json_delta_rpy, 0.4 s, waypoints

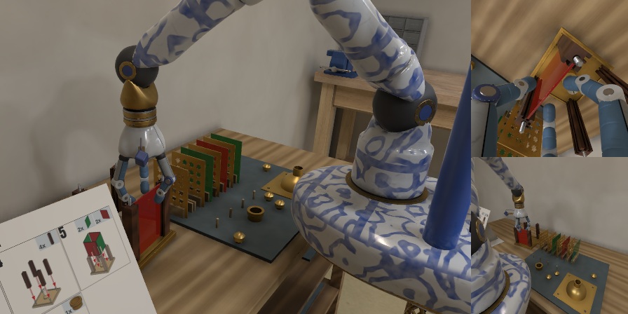R 459 271 139, -3 -2 -100, 97 23 -3, 41, tips 0 -28 146, 25 14 146, -24 14 147. Base. Camera -58 820 542, 46 -80 -39, -85 -52 6

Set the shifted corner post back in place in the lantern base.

{"arm": {"position": {"x": 0.0, "y": -0.6, "z": 32.2}, "thumb": {"thumb_x": 0.0, "thumb_y": -0.2, "thumb_z": 0.0}, "index": {"index_x": -1.0, "index_y": 0.0, "index_z": 0.0}, "middle": {"middle_x": -0.4, "middle_y": 0.4, "middle_z": 0.1}}, "base": {"forward": 0.0, "left": 0.1, "turn_left": 0.0}}
